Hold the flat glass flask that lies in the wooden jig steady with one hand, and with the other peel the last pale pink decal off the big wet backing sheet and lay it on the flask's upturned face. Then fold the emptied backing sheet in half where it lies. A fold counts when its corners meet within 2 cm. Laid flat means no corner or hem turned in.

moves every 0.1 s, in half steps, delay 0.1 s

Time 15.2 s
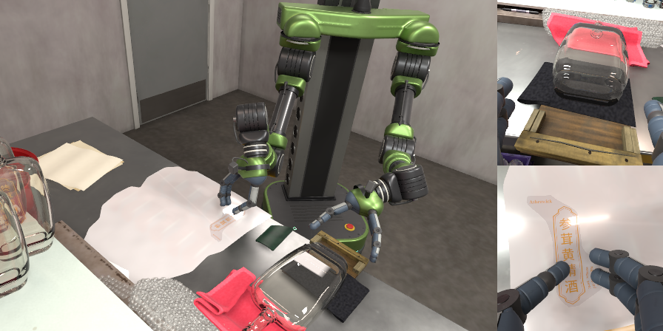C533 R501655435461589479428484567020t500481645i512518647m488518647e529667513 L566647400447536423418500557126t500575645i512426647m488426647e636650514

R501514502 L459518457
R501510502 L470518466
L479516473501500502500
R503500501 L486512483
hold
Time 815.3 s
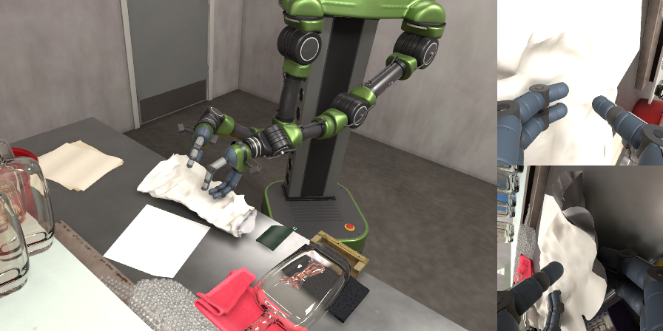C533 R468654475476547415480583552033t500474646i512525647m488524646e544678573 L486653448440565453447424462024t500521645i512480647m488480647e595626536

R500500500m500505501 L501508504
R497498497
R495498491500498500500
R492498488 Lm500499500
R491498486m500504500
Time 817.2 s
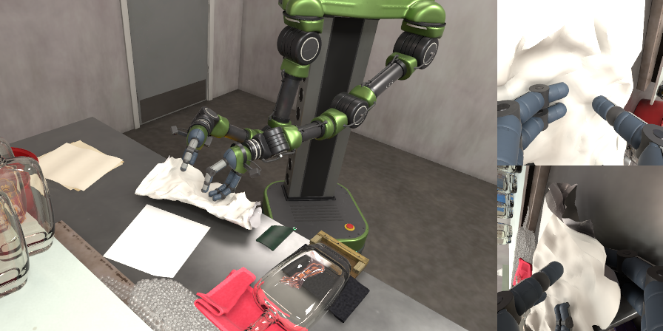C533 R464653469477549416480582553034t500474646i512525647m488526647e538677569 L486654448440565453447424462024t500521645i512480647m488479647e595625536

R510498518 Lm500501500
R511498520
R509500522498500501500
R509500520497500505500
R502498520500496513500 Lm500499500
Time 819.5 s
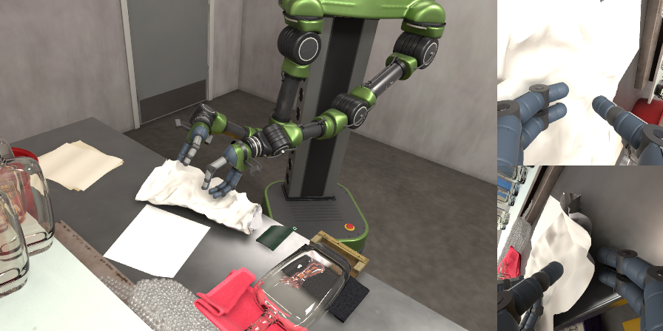C533 R463653477473545415457573553034t500474646i512525647m488525647e539677571 L486652448440565453447424462024t500521645i512480647m488480647e595626537

L504480505
hold
hold
hold
hold
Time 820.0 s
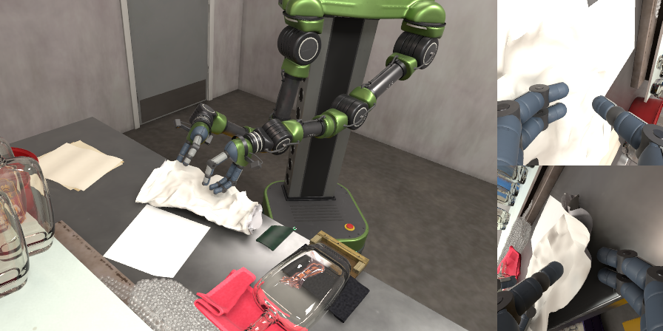C533 R463653477473545415457573553034t500474646i512525647m488525647e539677571 L487649448440565453447424462024t500521645i512480647m488480647e596627537

hold
hold
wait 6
R496498495501500502500
R491498490501498504500
R486498483502498506500
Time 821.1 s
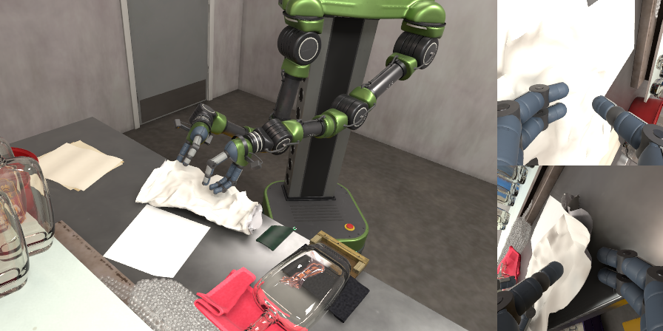C533 R463653477473545415457573553034t500474646i512525647m488525647e539677571 L487649448440565453447424462024t500521645i512480647m488480647e596627537

R484496482502498506500
R484498482502498506500
R486498482502498506500
R486498482
R487498481501498502500
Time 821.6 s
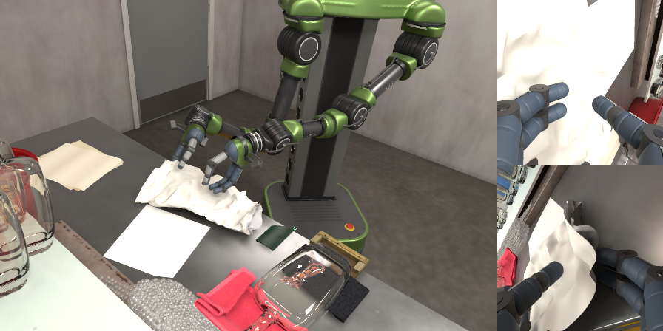C533 R459653473473546415453571553034t500474646i512525647m488525647e535677568 L486649448440565453447424462024t500521645i512480647m488480647e596627537

R488498483
R488496483
R488496483
R489498485
R492498490
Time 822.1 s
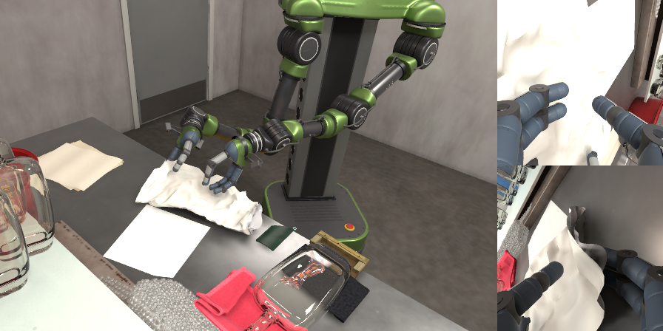C533 R456653469473546415453570553034t500474646i512525647m488525647e531676566 L486649448440565453447424462024t500521645i512480647m488480647e596627537

R496498495
hold
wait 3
Rt500504500i500496500m500496500
Rt500505500i500494500m500494500
Rt500506500
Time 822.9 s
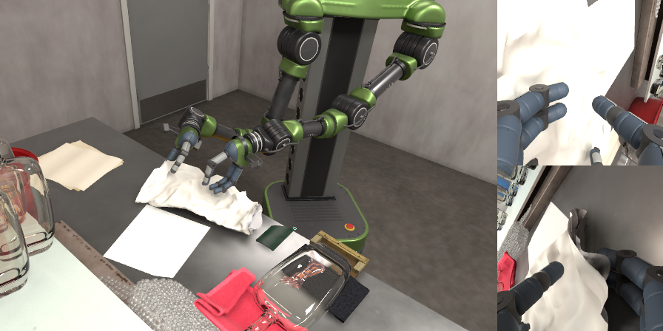C533 R456654468473546415452570553030t500476646i512524647m488524647e530675565 L486649448440565453447424462024t500521645i512480647m488480647e596627537

Rt500506500i500494500m500494500
Rt500505500i500494500m500494500
Rt500506500i500494500m500494500
Rt500506500i500494500m500494500
Rt500506500i500494500m500494500
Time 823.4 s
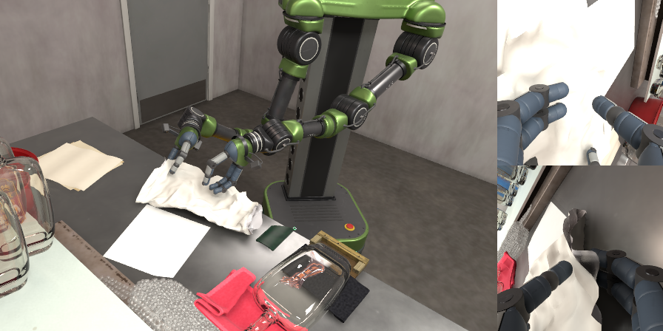C533 R456654468473546415453570553013t500485646i512515647m488515647e530675565 L486649448440565453447424462024t500521645i512480647m488480647e596627537

Rt500506500i500494500m500494500
Rt500506500i500494500m500493500
Rt500506499i500494499m500493499
Rt500506499i500494499m500493499
Rt500506499i500494499m500493499
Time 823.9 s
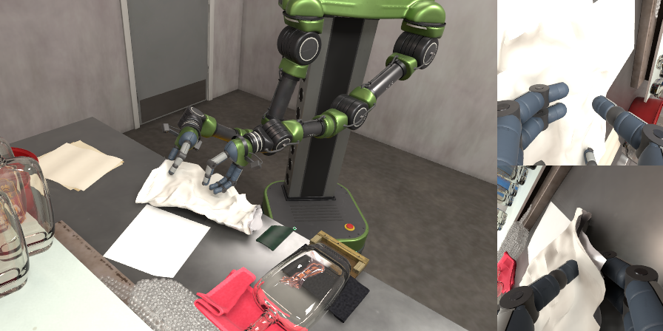C533 R456654468473546415452570553000t500492646i512508647m488507647e530675565 L486649448440565453447424462024t500521645i512480647m488480647e596627537

Rt500506500i500494500
Rt500501499i500494499m500494499
Rt500508497i500494498m500493497
Rt500513494i500490495m500488495
Rt500518491i500488493m500486493
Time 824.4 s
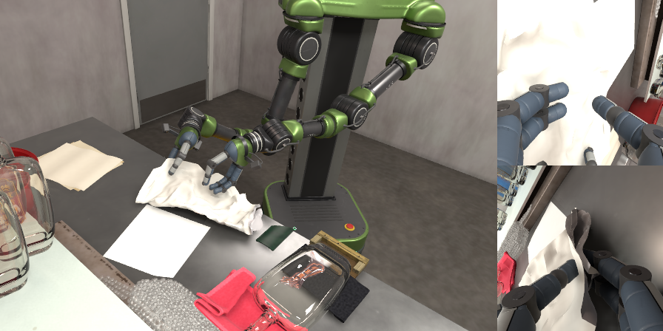C533 R456654468473546415452570553000t500492647i512505648m488505648e530675565 L486649448440565453447424462024t500521645i512480647m488480647e596627537

R503498501i500488494
R502500499
R502502499
R504504499
R504504499
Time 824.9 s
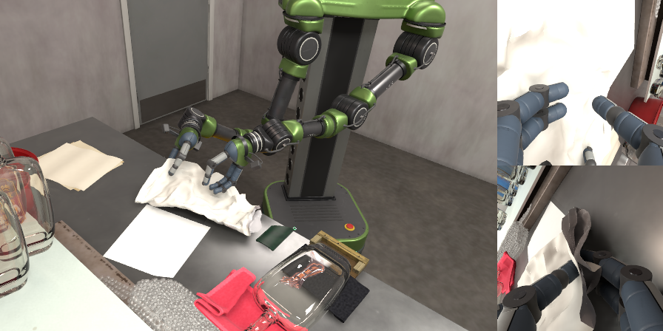C533 R456654468473546415452570553000t500493646i512504647m488505648e530675565 L486649448440565453447424462024t500521645i512480647m488480647e596627537

R504504499
R503504497
R503504497
R503504497
R504504499
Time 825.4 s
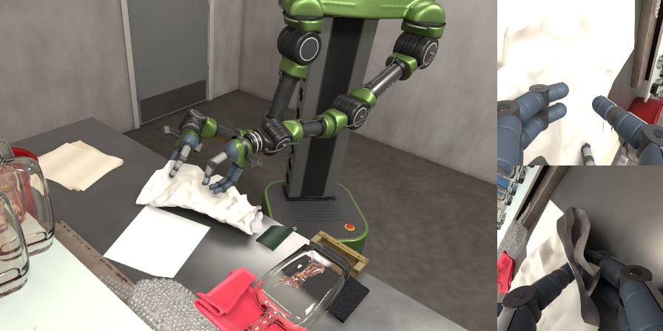C533 R456655467473546415452570553000t500493646i512504647m488505648e531675565 L486649448440565453447424462024t500521645i512480647m488480647e596627537

R504504499
hold
hold
hold
hold
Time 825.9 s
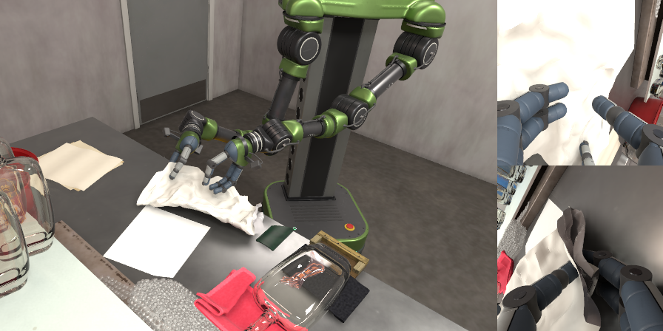C533 R456656466473546415453570553000t500493646i512504647m488505648e531676565 L486649448440565453447424462024t500521645i512480647m488480647e596627537

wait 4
R501498504497500497500 L499500504
R499498509494500494500 L498504507
R498498513492500490500 L496506508
R498498513491500486500 L495508510
R499496511487500481500 L496508508
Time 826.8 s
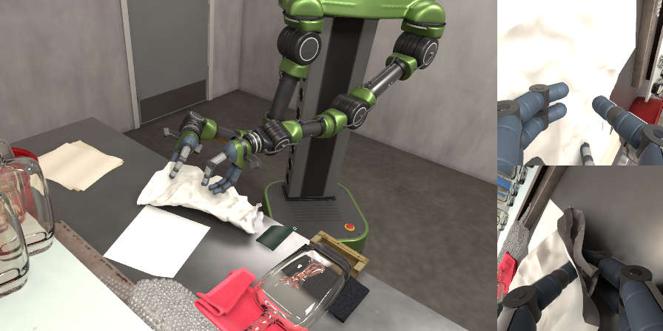C533 R456656467475544414455573551000t500493646i512504647m488505648e531676566 L486650449440565453447424462024t500521645i512480647m488479647e595627537

R499494509484500476500 L498508507
R498494507481500473500 L499508504
R497494505481500473500 L501508504
R499494504480500471500 L501510504
R499492504480500471500 L501508504
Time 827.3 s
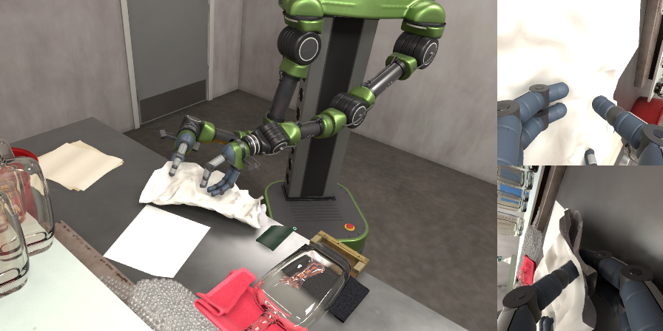C533 R456655468482538409469585542000t500493646i512504647m488505648e532676567 L485652449440565453447424462024t500521645i512480647m488480647e595626537

R501492504479500467500 L501504504
R501488504476500466500
R501488504476500464500
R501488504476502464500 L503498503
R503488503475502462500t500516492
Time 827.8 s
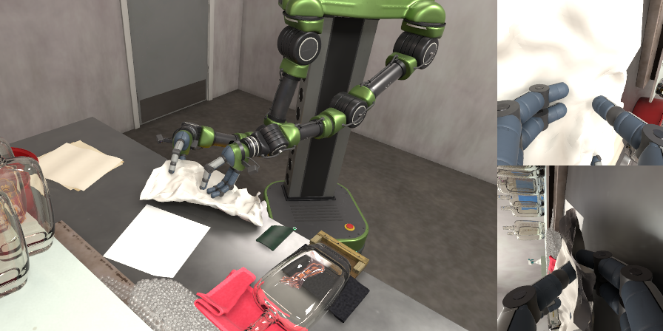C533 R456654469490527404490596528000t500493646i512504647m488505648e533676567 L485653449440565453447424462024t500521645i512480647m488480647e595625537

R503488503475500462500 L503498503
R503488503473500463500 L503498503
R503486503473500463500
R503486503473500463500
R503486501475500462500
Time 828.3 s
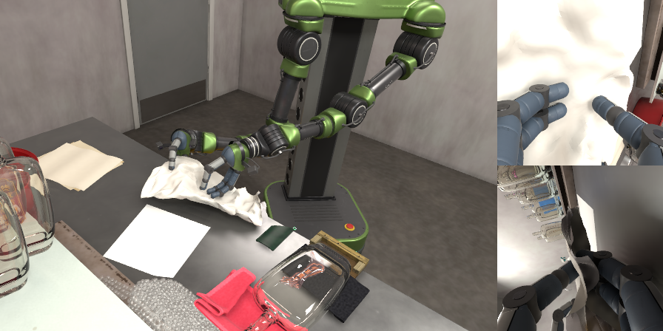C533 R456651469494512401516598511000t500493646i512504647m488505648e536677569 L485653449440565453447424462024t500521645i512480647m488480647e594625537

R504486501475500462500 Lm500501500
R504486501476500464500
R503490503481500473500
hold
Li500499500
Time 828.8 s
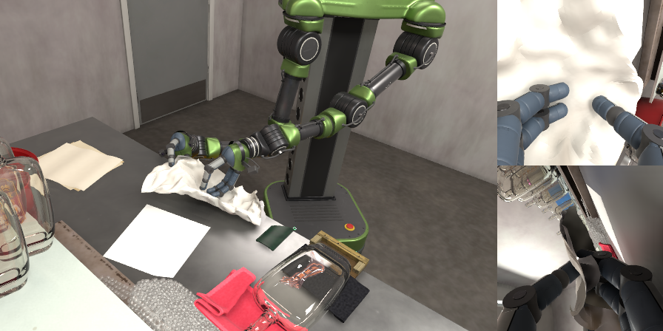C533 R457649469496497400539592496000t500494646i512504647m488505648e538677569 L485653449440565453447424462023t500521645i512481647m488481647e594625537

R503496501 Lm500499500
hold
hold
hold
hold
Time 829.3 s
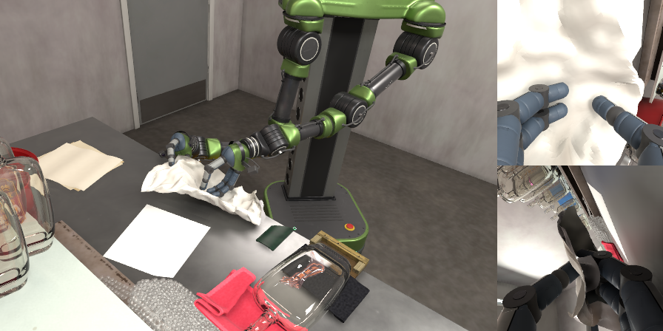C533 R457649469496496400540591494000t500494646i512504647m488505648e539677570 L485653449440565453447424462024t500521645i512480647m488480647e594625537

L504496505m500499500
hold
hold
hold
hold
hold
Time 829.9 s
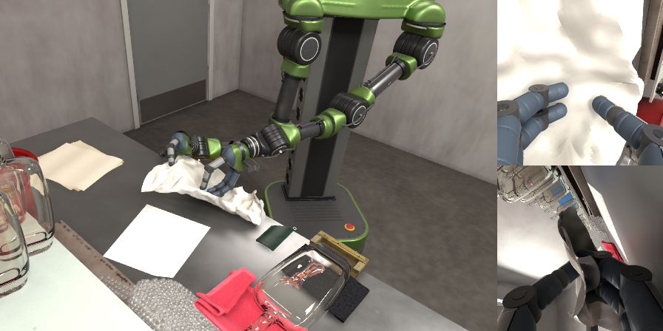C533 R457649469496496400540592494000t500494646i512504647m488505648e539677570 L485653449440565453447424462024t500521645i512480647m488480647e595626537

hold
hold
hold
hold
hold
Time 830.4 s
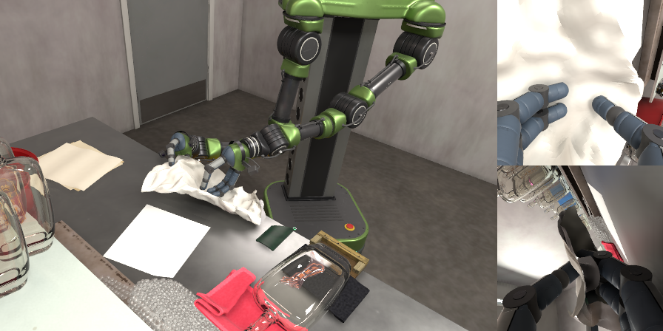C533 R457649469496496400540592494000t500494646i512504647m488505648e539677570 L485653449440565453447424462024t500521645i512480647m488480647e595626537

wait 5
R501500502508500512500
R501504502516500524500
R499508503524500534500 L501494504
R499510503524500536500
R499510503525500538500
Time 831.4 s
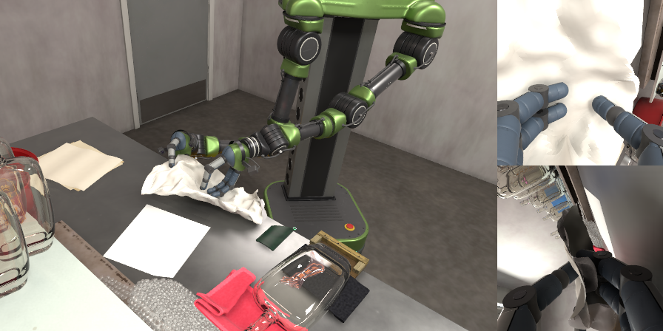C533 R457649469495502400531595501000t500494646i512504647m488505648e538677569 L485653449440565453447424462024t500521645i512480647m488480647e595626537

R499510503525500538500 L503494503
R501508502525500538500 L504490505
R501508502525500538500 L506488504
R500508500525500538500 L506486504
R500508500525500538500 L505484503
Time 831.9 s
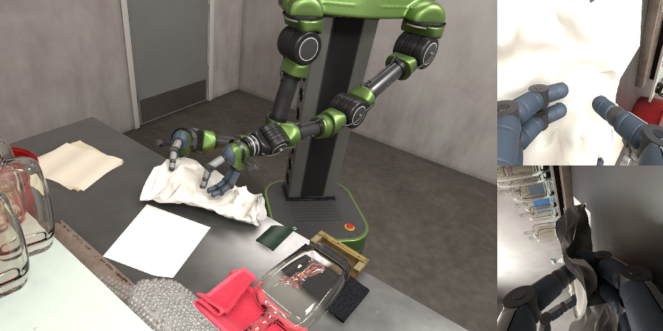C533 R456652469492520402502598519000t500494646i512504647m488505648e535677568 L485652450440565453447424462024t500521645i512480647m488480647e595626537

R500508500527498537500 L503484503
R500508500527498537500 L503484503
R501504502524500534500 L506482504
R501502502520500529500 L508478504
R503502501517500526500 L509474503
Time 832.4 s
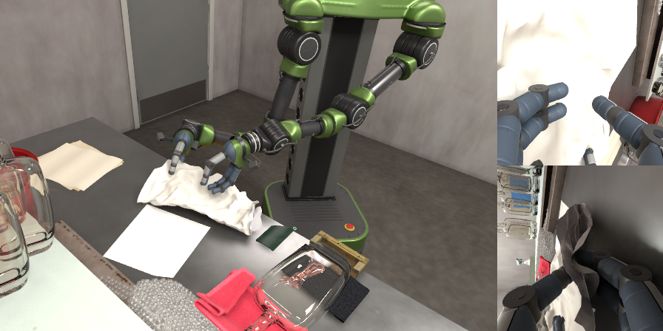C533 R456655469485534407478591536000t500493646i512504647m488505648e533676567 L485649450440565453447424462024t500521645i512480647m488480647e595627537

R503502501516500524500 L509472503
R503502501516500524500 L509472503
R503502501516500522500 L508476504
R503500501510500518500 L505482503
L503490503
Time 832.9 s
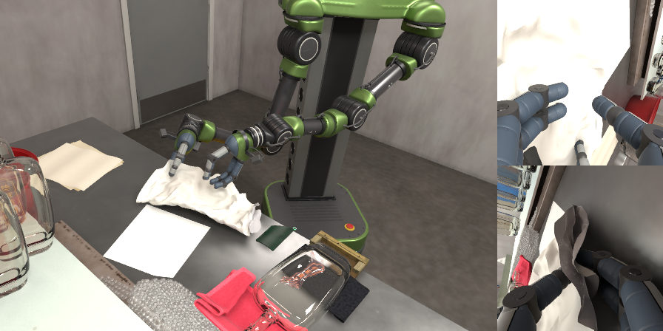C533 R456656469479541411463581546000t500493646i512503647m488505648e532676567 L487645450440565453447424462024t500521645i512480647m488479647e596628538

hold
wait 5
L501498502
hold
hold
hold
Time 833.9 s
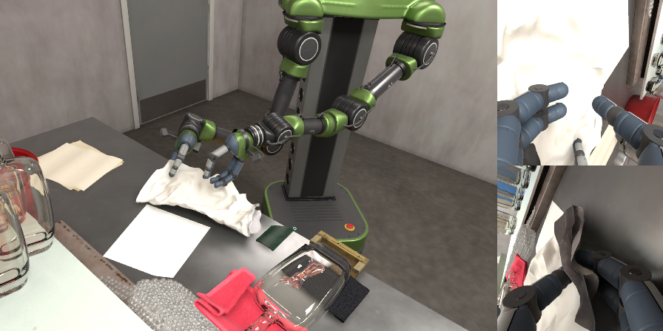C533 R456656469478542412461579547000t500494646i512503647m488505648e532676566 L487644450440565453447424462024t500521645i512480647m488479647e596628538

hold
R501494502
R501492502t500509495i500495497m500492496
R499490503t500495498i500508499m500506498
R499490503t500484500i500518500m500516499
R499490504t500482500i500520500m500518499
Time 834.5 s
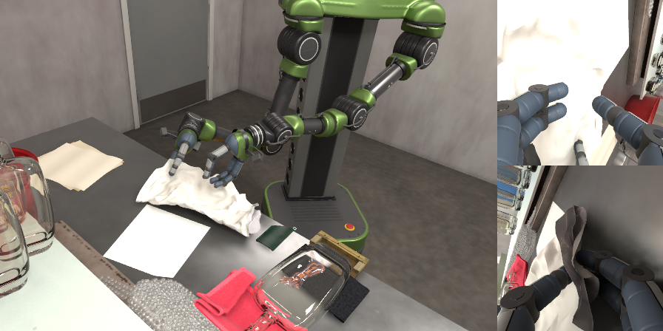C533 R456655469478542412461579547000t500492645i512506646m488507646e532676566 L487644450440565453447424462024t500521645i512480647m488479647e596628538

R501490504
Rt500494500i500507500
R501496502i500502500m500507501
Rm500507501
R499496503m500507501
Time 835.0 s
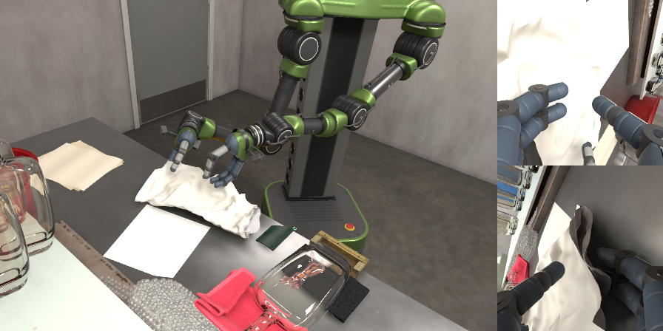C533 R455654469478542412461579547029t500476646i512523646m488520646e531676566 L487644450440565453447424462024t500521645i512480647m488479647e596628538

Rm500507501
Rm500507501
hold
R501498502
Rm500506502
hold
Rm500506502
hold
R502500506 L513496500497504497500
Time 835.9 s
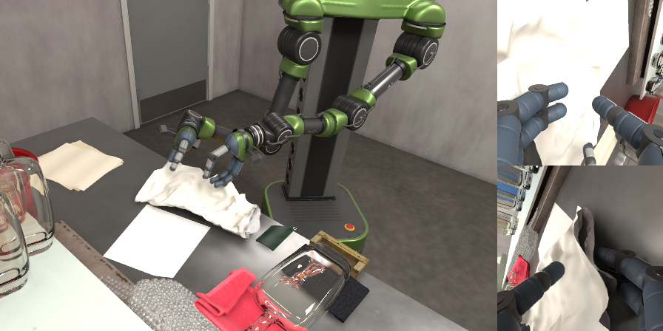C533 R455653469478542412461579547031t500476646i512523646m488524647e531676566 L487644450440565453447424462024t500521645i512480647m488479647e596628538

R502500512m500505500 L530494501487512494500
R502500518m500504500 L546492500480518490500
R501500523 L556492503475524487500
R502500525 L558488502473526488500
R502500525 L558488502473528488500
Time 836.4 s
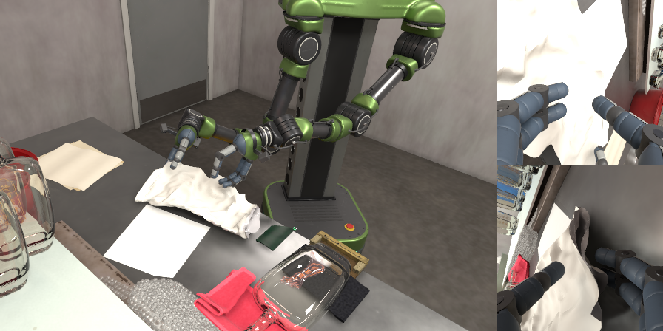C533 R455653471478542412461579547031t500476646i512523646m488524647e531676567 L493643449440564452439424475024t500521645i512480647m488479647e600634538

R504500526 L558490502473528488500
R507500527 L559496500473528488500
R509498529 L559502500470528487500
R512498530m500503500 L558504498470528487500
R512498530 L558506498470528487500
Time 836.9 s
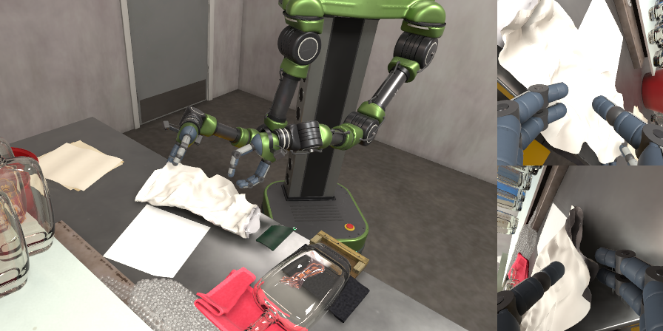C533 R456653476478542412461579547031t500476646i512523646m488524647e533676569 L505643449436560452431428502024t500521645i512480647m488479647e609642537

R512496530 L556506498471528488500
R512496530 L556506498471528488500
R512496530m500502500 L556506498470528487500
R512494530499498504500 L553508495470526487500
R513492527497498516500 L543514490470524487500
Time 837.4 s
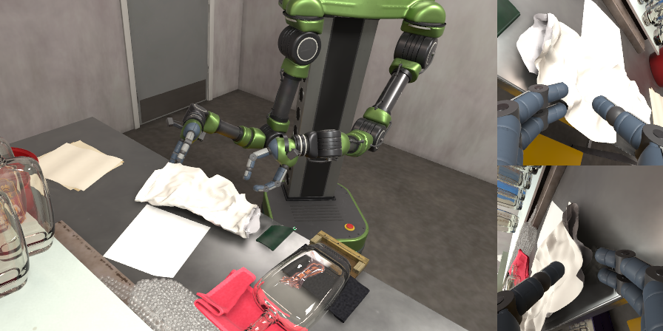C533 R458653482478542412461579547031t500476646i512523646m488525647e536677571 L516644449432556453428438530024t500521645i512480647m488479647e617647536

R515490527495496525500m500499500 L534520487471524488500
R517490526495496531500m500497500 L528524482473524488500
R518488524494494533500 L526522483473522488500
R518490524494494533500 L528522482473522488500
R518488524493494532500 L526522483471522488500
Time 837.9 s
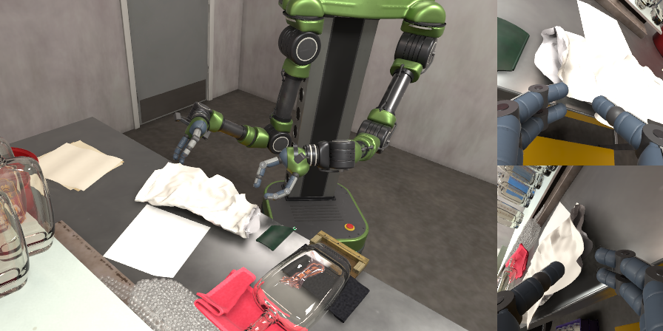C533 R461651487474535410446572544031t500476646i512523646m488524647e540678573 L522648445429553453430453553024t500521645i512480647m488479647e621647533

R516490524493494532500 L526522483471522488500
R515490520494496527500 L522520484476518491500
L514512491485512494500
L508504498
hold
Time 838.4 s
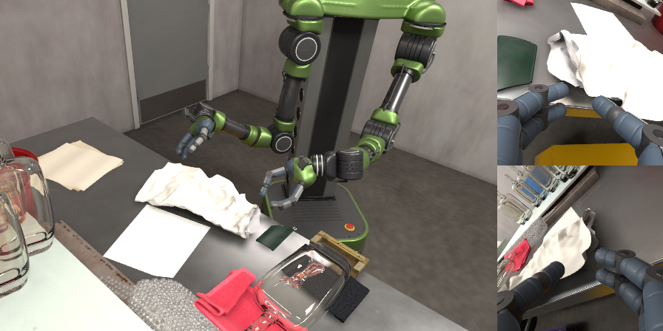C533 R463650491470526408433563540030t500476646i512523646m488523647e544678575 L526652442427550454435467568024t500521645i512480647m488479647e623645529

R501498504
hold
L503498501501500502500
R502500499498500492500 L501500502508496510500
R504502499493502484500 L499502503518492522500
R503506497490502476500 L499504504526488529500
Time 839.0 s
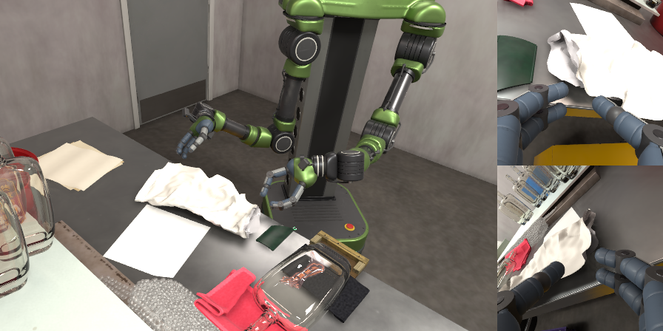C533 R463650491471526408434564539030t500476646i512523646m488523647e544678575 L526653442426549454435464567024t500521645i512480647m488479647e623645529

R503506497489504472500 L499504504530486532500m500501500
R503506497489504472500 L500504506530486532500
R503504497489504472500 L497504505528486533500
R503504497489504472500 L496504508528488535500
R503504497489504472500 L496506506528488535500
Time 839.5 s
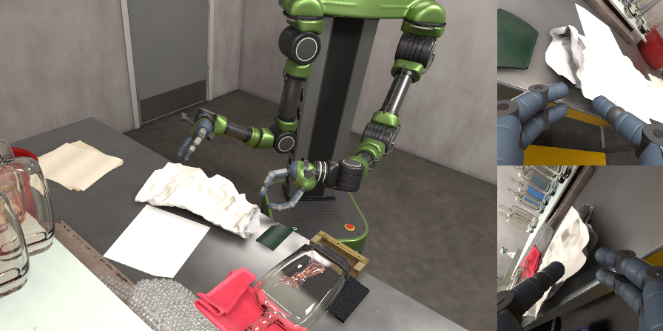C533 R464651490474525407448578535030t500476646i512523646m488523647e546678576 L526653443420541456440439552024t500521645i512480647m488480646e625649532

R505506496489504472500 L497504505528486535500
R505506496489504472500 L497504505530486534500
R505504496489504472500 L498504507528486535500
R503504497489504472500 L498504507528486535500
R503504497489504472500 L498506507528486533500
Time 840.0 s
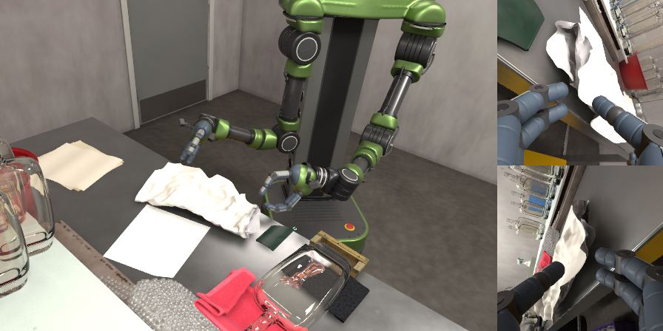C533 R465652489476523406466589530030t500476646i512523646m488523647e549678577 L525654443415530456454417532024t500521645i512480647m488480646e626652535

R503506497491504471500 L497504505527488531500
L499502504520490523500
R502502499496502489500
hold
hold
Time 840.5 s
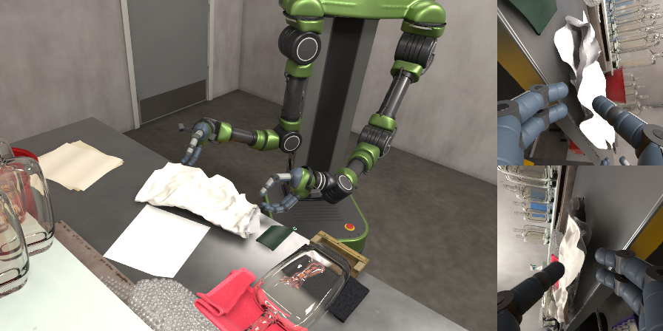C533 R465654488477521405480594526030t500476646i512523646m488523647e552678577 L524655444414523454467407516024t500521645i512480647m488480646e626655539

hold
R503480497511502494500 L497482503507500489500
R504464492522504489500 L492466502515498480500
R505448488529506484500 L490452503520496472500
R505444488532508483500 L492446501524492469500
R505444488532508481500 L494446500524492469500
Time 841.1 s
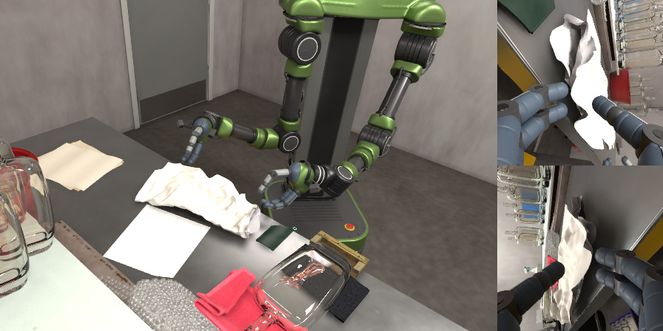C533 R465650486477531408485593535030t500476646i512523646m488523647e550678577 L523652444417532455460409510024t500521645i512480647m488480646e625655539

R501444485534510481500 L493446498526490470500
R492456469534510481500 L484456489527486472500
R481468449536512480500 L472464480530478476500
R472480433535514478500 L463474472531474479500
R469484424537514477500 L458476469532470481500
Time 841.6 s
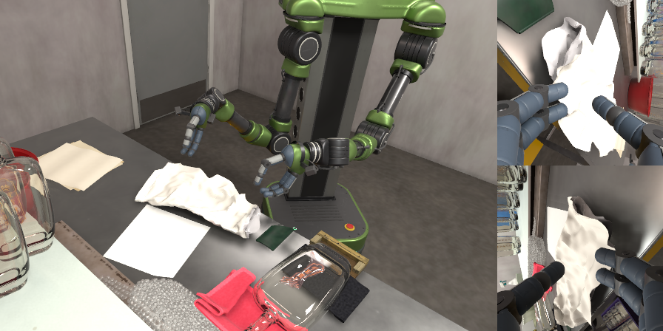C533 R464641481477554419499583556030t500476646i512523646m488523647e537677570 L520643443429556457442419491024t500521645i512480647m488480646e619649536

R468484422537514477500 L458476467530470482500
R469484426535514478500 L460476467529470480500
R471494438530514482500 L467488469524474484500
R473506450523512486500 L472502473520478489500
R476516459518512490500 L479516473515482493500
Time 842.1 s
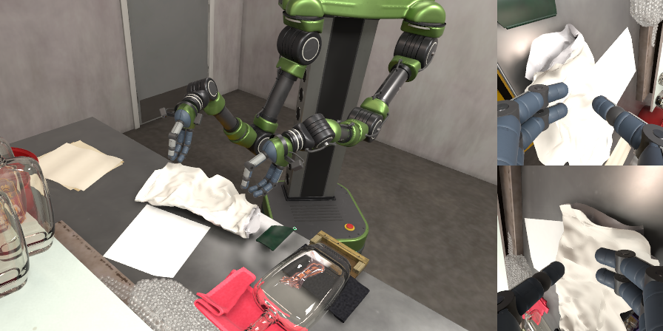C533 R458640467481575437517566574030t500476646i512523646m488523647e519670553 L512640436446573459437432463024t500521645i512480647m488480646e608633529

R477520463514510491500 L481520473513482494500
R477522463514510491500 L480520471513484494500
R478522465514508491500 L481520475511484494500
R484516476 L488514483508488498500
R492506488506504498500
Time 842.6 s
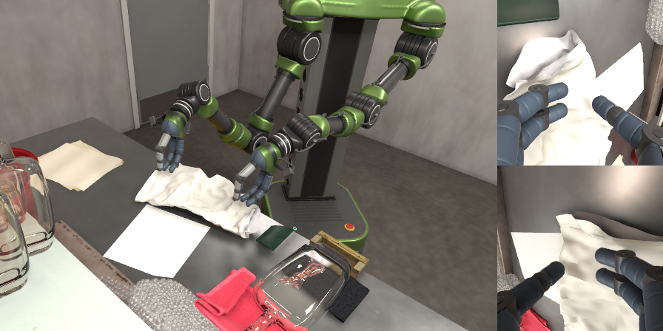C533 R453644458482584448527555579030t500476646i512523646m488523647e515665545 L507644430454580460439440449024t500521645i512480647m488480646e601618525

hold
L503496503500500500500
hold
hold
hold
